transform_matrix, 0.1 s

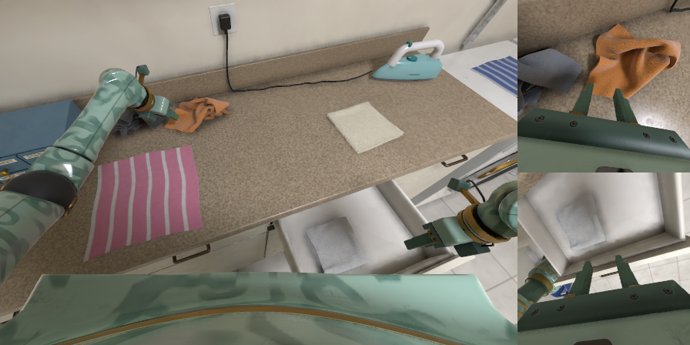R 220 -379 963, -2 18 -98, 15 -97 -18, 42. L 641 306 968, 48 -12 -87, -25 -97 0, 37. Base. Head 0 58. Camera 105 0 1461, 53 0 -85, 0 -100 0
right matrix: 0.989 0.149 -0.015 0.220 0.149 -0.973 0.176 -0.379 0.011 -0.177 -0.984 0.963; gripper: 0.042
left matrix: 0.841 -0.254 0.478 0.641 -0.223 -0.967 -0.123 0.306 0.494 -0.003 -0.869 0.968; gripper: 0.037
base: 0.000 0.000 0.000
head: -0.001 1.013

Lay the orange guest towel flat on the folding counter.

right matrix: 0.989 0.149 -0.016 0.220 0.149 -0.973 0.177 -0.379 0.011 -0.177 -0.984 0.963
left matrix: 0.842 -0.222 0.492 0.655 -0.194 -0.975 -0.108 0.311 0.503 -0.004 -0.864 0.963
base: 0.000 0.000 -0.001
